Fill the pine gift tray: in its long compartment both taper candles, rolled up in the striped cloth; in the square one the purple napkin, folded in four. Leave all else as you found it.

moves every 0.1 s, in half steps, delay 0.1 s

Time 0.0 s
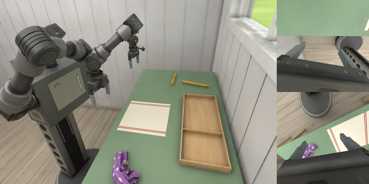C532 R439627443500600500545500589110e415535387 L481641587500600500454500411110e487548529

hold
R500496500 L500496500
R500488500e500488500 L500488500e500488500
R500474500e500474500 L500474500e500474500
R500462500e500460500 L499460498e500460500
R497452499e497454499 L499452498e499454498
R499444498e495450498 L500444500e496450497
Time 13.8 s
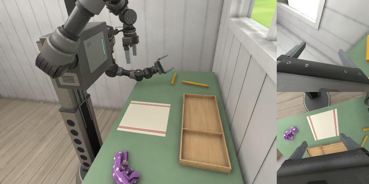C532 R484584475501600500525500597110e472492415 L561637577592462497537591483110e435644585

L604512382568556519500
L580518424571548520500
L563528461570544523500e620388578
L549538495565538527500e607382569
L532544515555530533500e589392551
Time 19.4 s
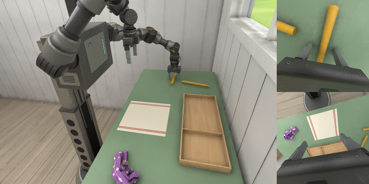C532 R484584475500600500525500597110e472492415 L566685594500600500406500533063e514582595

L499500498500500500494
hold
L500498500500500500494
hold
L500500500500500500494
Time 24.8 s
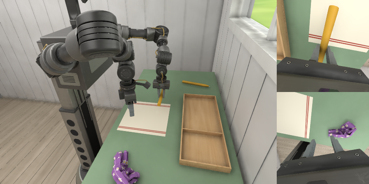C532 R481626409500600500515500401050e472524358 L527669499500600500404500527022e532574553

R499528453500556500492 L473502433e502508429
R498530452499556498500 L472502431
R496530453499556498494 L472502431500498500500e498502425
R496530453500556500500 L472504431e495500424
R497528454500556500500e469544457 L473504433e494502427
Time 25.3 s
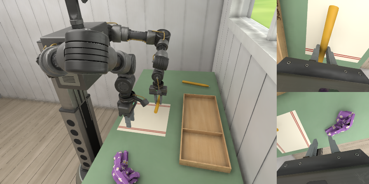C532 R480634397500600500467500406036e465532347 L520670482500600500404500526022e533576536

R498528456498552501500e469552457 L473508438
R499524462498544501500 L476516445499498498500
R500518473500532500500 L483536462
R500508487500518500500 L492552479
R500502496 L497556495
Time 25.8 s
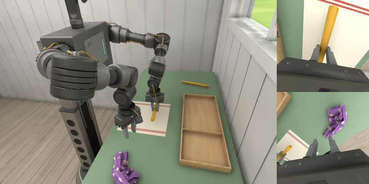C532 R480640387500600500432500427036e458541339 L514674468501600500403500525022e530579520

L500548500
R498500501499500498500 L499534503
R498500501 L500518500500500500510
R498500501500500500500 L500506500500500500506
L500502500
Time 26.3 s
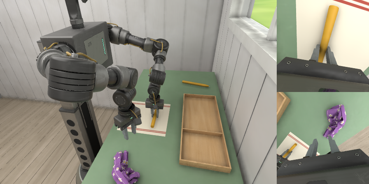C532 R480641386500600500430500429036e457542338 L513684467500600500403500525022e527587519

hold
hold
hold
hold
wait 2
L500486500
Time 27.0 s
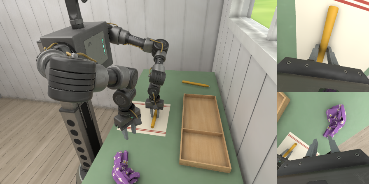C532 R480641386500600500430500429036e458542338 L513685467500600500403500525028e527587519

L501472502
L508452507500504500500
L517444520501510497500
L540448543504522494500e520446535
L560464566506534490500e519448546
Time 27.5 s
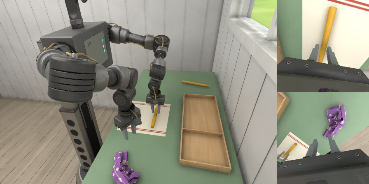C532 R480641386500600500430500429036e458541338 L516675470502600500404502529028e529581521

L578478584507544487500e517456565
L587486593506548486506e514464580
L593490599508550485500e511464588
R500500500 L592488597507550483500e506464587
L589488596507550483500
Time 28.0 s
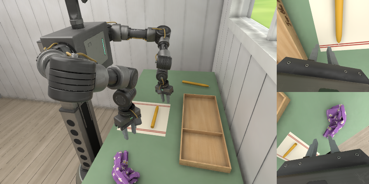C532 R480641386500600500430500429036e457542338 L536671491514599503423509563033e534570537

L589486596506550486500
L591488595506550486500
L591488595508552485505
L591488595507552483500
Re499500498 L589488596507550483500e471496598
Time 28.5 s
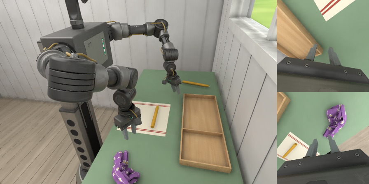C532 R480641386500600500430500429036e457542338 L557668512526596500455513588039e532564561

L591488595507550483500e469498594
L591488595507552483506e463510591
L592488597505552484500e465508576
L589488596506550486500e467510564
L590488593508550485500e473512548
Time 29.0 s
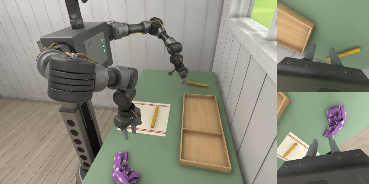C532 R480641386500600500430500429036e457542338 L582665538538592490502510599045e525564583

L590488593507552483500
L587488593507550483500
L582488586505546484500
L562490565505536488500
L542494544504524491500e502518490
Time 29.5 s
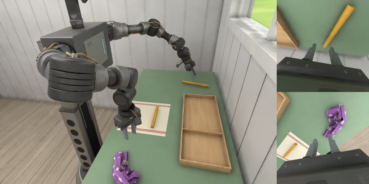C532 R480641386500600500430500429036e457542338 L603662560543587478542502591045e521567589

L522496520502512495500e502514495
Le500510500
hold
hold
hold
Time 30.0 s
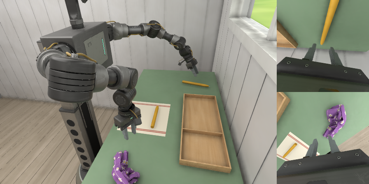C532 R480641386500600500430500429036e457542338 L607661564544586475549500587045e522570588

L498512501
L498526501501500502500
L499546503
L504560503
L502570504
L501568502
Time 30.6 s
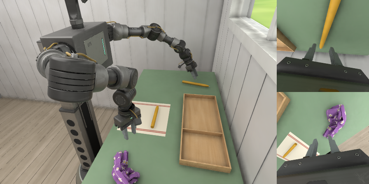C532 R480641386500600500430500429036e457542338 L607667565543587476549500587045e522576585

L498558501
L499546498
L500532500
L500522500
L501512502
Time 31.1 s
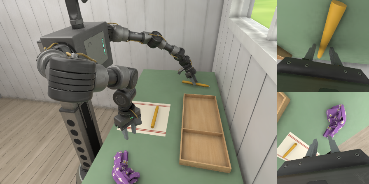C532 R480641386500600500430500429036e457542338 L607683565543587475550500587045e523588577

hold
hold
L500500500500500500494
hold
hold
L498500501500500500494
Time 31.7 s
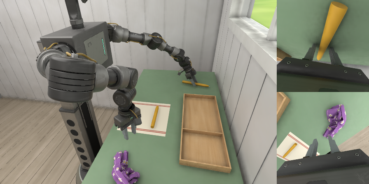C532 R480641386500600500430500429036e457542338 L608684565543587476549500587045e523589576

L498500501500500500494
L498500501500500500494
L500500500500500500494
L500500500500500500494
L500500500500500500494
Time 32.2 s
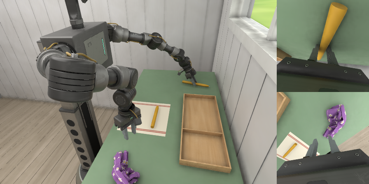C532 R480641386500600500430500429036e457542338 L607684565543587475549500587027e523589577

L500500500500500500494
hold
hold
L500500500500500500494
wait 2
L500484500
L500466500
L499438498
L492422493500502500500
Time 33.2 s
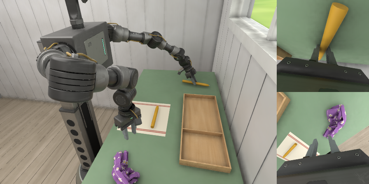C532 R480641386500600500430500429036e457542338 L608681565543587476549500587022e523586579

L475424477500510500500
L453444456500518500500
L428470433500526500500
L414488418499532503500
L405498409499536503500
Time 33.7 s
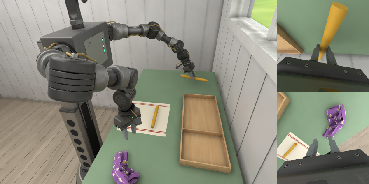C532 R480641386500600500430500429036e457542338 L601667559542587473556499583022e520571591

L403500406498538501500
L401500407500538500500e496484509
L401500407500536500500e496498506
L401500407498536501500e500506500
L402502408498536501500e501510497
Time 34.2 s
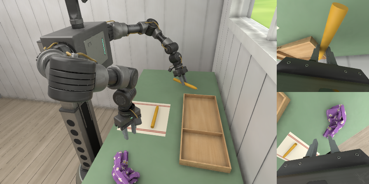C532 R480641386500600500430500429036e457542338 L575666535530587461580499560022e517567596

R500498500 L404498407498538501500
L404502407500536500500
L401504407501536502500
L402506408501536502500
L401506407498538501500
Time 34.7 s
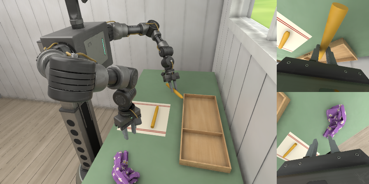C532 R480640386500600500430500429036e457542338 L551667512517587454595499533022e519570592

L404506407500536500500e531510442
L405504409500536500500e533510432
L402504408500536500500e533512423
L402506408498536501500e530518413
L405508409500536500500
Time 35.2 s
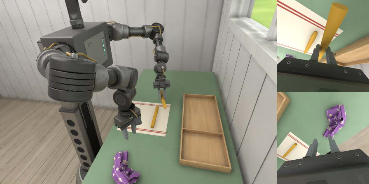C532 R480640386500600500430500429036e457542338 L526669490501587451600500501022e527573576

L411514417500532500500
L424520429500528500500
L449538452498518501500
L471552474500510500500
L489554492500504500500
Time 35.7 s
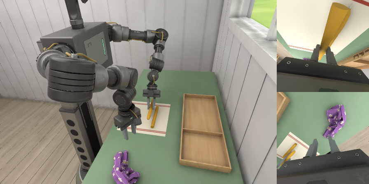C532 R480641386500600500430500429036e457542338 L506673471489587452597500476022e531580555

L497544499
L501530502
L500518500500500500510
L500508500500500500506
hold
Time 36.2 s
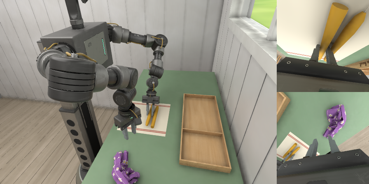C532 R480640386500600500430500429036e457542338 L505683470488587452597500474022e529588553

hold
hold
hold
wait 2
R506504512500492500496 L500494500
R515510526500480500500 L500486500500500500504
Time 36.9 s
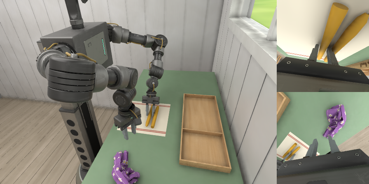C532 R480641386500600500430500429036e457542338 L505684470488587452597500474028e529588553

R526518547500464500500 L500472500
R537524564500452500500 L501464502
R545528576500446500500 L505458502500498500500
R545528576500448500500e575516572 L506462504501494502500e507464501
R544530565500460500500e562518565 L516470510506480504500e505470502
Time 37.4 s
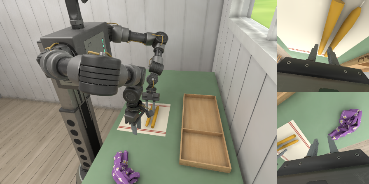C532 R488646400500600500459500409032e471545348 L505676470488587452597500475032e530583554

R544534552502474499500e550522555 L527482518511466508500e505474502
R545536540502488499500e537526542 L540494527516452510500
R544536534e532532542 L545500531519446511500
R546536533e530530537 L550504533519442511500
R546536533 L550504533519442511500
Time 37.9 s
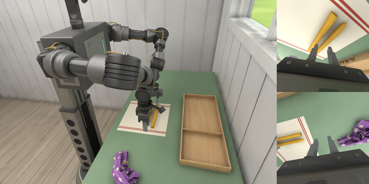C532 R499655411499600500474500403032e484551362 L514673475497592460599508511032e532577555

R546534533 L551504535519440511500
R543538532499500498500 L548506534520440512500
R545536531 L550504533520440512500
R545536531 L550502533519442511500
R545536531 L548502534521442510500
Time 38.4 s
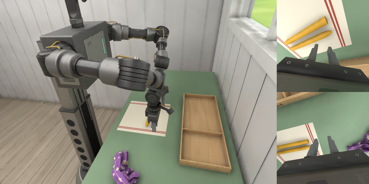C532 R511664419500600500474500403032e491559372 L526674484504597476580511559032e532574553

R546536533 L548504534521440510500
R546536533 L550504533520440512500
R543536532 L548506532519442511500
R539540528 L542512530516450510500
R531544520 L532522524513460507500
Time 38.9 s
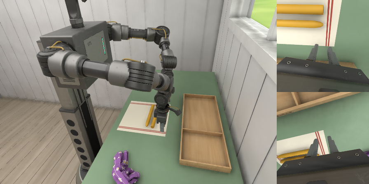C532 R522673427500600500474500403032e495567384 L538675492503600494540504591032e533573548

R520548512 L521534514509474504500
R507548505 L509542504505488502500
R501542502 L503540501
R500528500 L500528500
R500516500 L500516500
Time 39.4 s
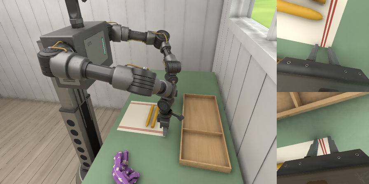C532 R525684430500600500474500403032e496576391 L542684494500600500525500597032e532579543

R500510500 L498510501
hold
L500504500
hold
hold
R498506501500500500490 L500504500500500500490
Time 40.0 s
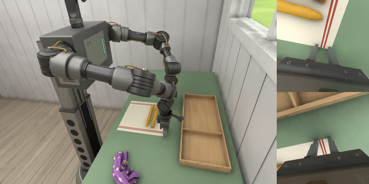C532 R525685430500600500474500403032e496577392 L542685494500600500525500597032e532580543

R499506503500500500490 L501504497500500500490e503494496
R500506504500500500490e504500507 L499504494500500500490
R501506506500500500490 L498504492500500500490
R502506508500500500490 L498504492500500500490
R503504510500500500494 L498504492500500500490
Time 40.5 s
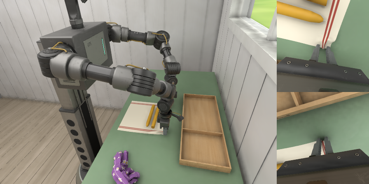C532 R525685431501600500474500403011e497577392 L542685493500600500525500597022e532579542

R503504510500500500495 L497504490500500500490
R502504508 L498504492500500500494
R501504506500500500495 L498504492500500500494
R501504506 L499504494
R503504505 L499502494
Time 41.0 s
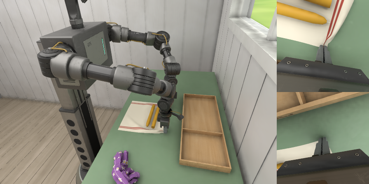C532 R526685433501600500474500403002e497577394 L541685491500600500525500597002e532580540

R501500506 L500500496
R498492505499500498500 L498492496498500496500
R497482504497500495500 L495482498497500495500
R495472503497500490500 L494470501497500490500
R492468502497500490500 L492466502497500490500
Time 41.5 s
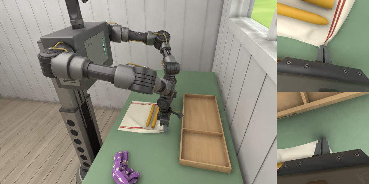C532 R526683434503600499475500403002e497576394 L541683490503600499525500597002e532579540

R492472502498500492500 L494470501498500492500
R496480500 L496482500500500496500
R498492501499500498500 L498492501
hold
hold
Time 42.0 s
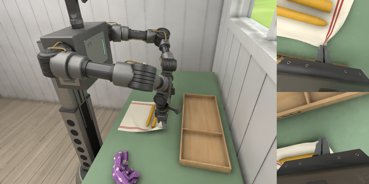C532 R525678434508600498474500403002e497572392 L540678491508600498525500597002e533575543

hold
hold
hold
R492494502499500498500 L494492501498500496500
R484484504499500494500 L486484503497500495500
R470472506497500490500 L471472508497500490500
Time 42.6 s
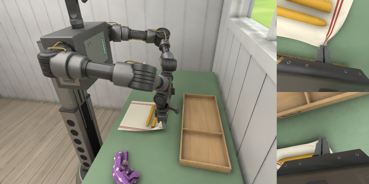C532 R525678434508600498475500403002e497572392 L539678491508600498525500597002e533575543

R458466510497500486500 L456466511497500486500
R446466514496500484500 L445464512496500484500
R440470515496500484500 L442470514496500484500
R440480515495500485500e509486522 L442482514496500484500
R442490514495500485500e509498536 L441492516496500484500
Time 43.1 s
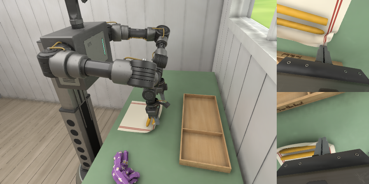C532 R514670437520598495474500403002e497567390 L529670493520598495525500597002e533571547

R445504515495500485500e510512546 L443504515496500484500
R446514514495500485500e509526554 L446512514496500484500
R451520514497500486500e507530557 L452520511497500486500
R456522511496500488500 L457524508496500488500e493530445
R462524510498500492500 L463526507498500492500e493522441
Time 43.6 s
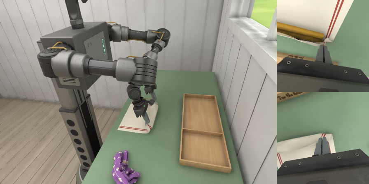C532 R501671440532594492475500403002e499570402 L516670497532594491525500597002e533576539

R469526509496500493500 L468524507499500494500e493514437
R470526506497500495500 L471524508500500496500e488516441
R471522506497500495500 L472522507500500496500
R474520506 L472522507500500496500
R476520505 L476520505e485522452
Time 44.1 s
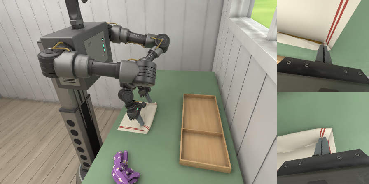C532 R492677443538592490475500403002e499578413 L507677499538592490525500597002e530582526

R480520505499500498500 L479520504e485514458
R484520504 L486518503e488508468
R488516504 L488516504e490510480
R492512502500500500518 L491512505500500500518
hold
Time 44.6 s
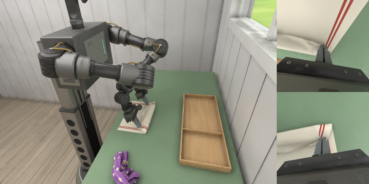C532 R488682444540591489475500403002e498584418 L503682500540591490525500597002e527586517

hold
hold
hold
hold
hold
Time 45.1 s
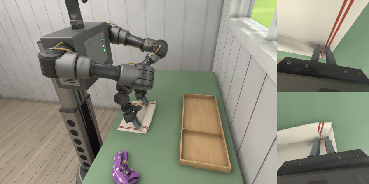C532 R487683444540591489475500403020e498585419 L502683501539591490525500597020e527587516

hold
hold
R496494500502500504500 L498494501502500504500
R494486501503500510500 L494486501503500510500
R487474502505500518500 L488476504505500518500
R478466505508500525505 L479468506505500524505
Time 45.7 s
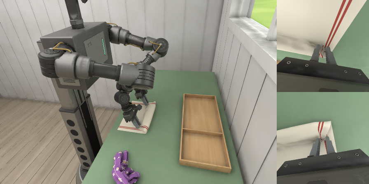C532 R486682444537592490475500403020e498584417 L502681501537592490525500597020e528585518

R457470508509500527500 L460470514506500526500
R439478508509500527512 L441478521506500526512
R420490509506500526500 L425490529506500526500
R411496509505500524500 L416496533505500524500e496514497
R405502512505500522500 L412502538505500522500e492524488
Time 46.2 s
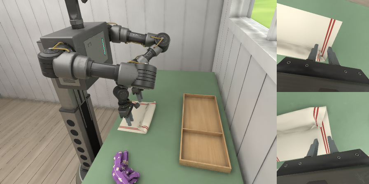C532 R473675446515599497475500403032e499579408 L489676506515599496525500597032e531579526

R410504512505500520500 L415504536505500520500
R426516508504500516500e493534513 L431514528505500518500
R446528505504500512500e489540501 L451528518505500513500
R472536503502500508500e488538490 L476538510
R491538500 L491538505e491550540
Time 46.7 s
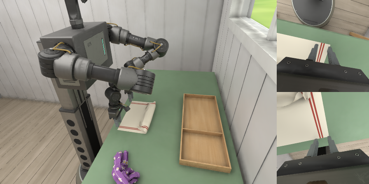C532 R455679448501600500475501403032e497587411 L472679513501600500525500597032e529587525

R500532500 L498532501e491544545
R499522498 L500522500e492534538
R500514500 L500514500
R500508500 L499508498
hold
